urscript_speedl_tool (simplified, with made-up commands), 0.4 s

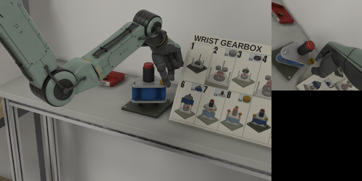R 112 588 1407, 25 97 -5, 33 -4 94, 16, tips 19 32 148, 20 81 150, 8 53 90, -13 48 80. Camera 708, 0 41 91, 100 0 0

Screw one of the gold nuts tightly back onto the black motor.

speedl(in_tool([0.037, 0.028, -0.008, 0.00, 0.00, 0.00]), a=5)
rq_move(220)
set_thumb([0.000, 0.000, 0.000])
set_index([0.000, 0.000, 0.000])
set_middle([0.000, 0.000, 0.000])
set_ring([0.000, 0.000, 0.000])
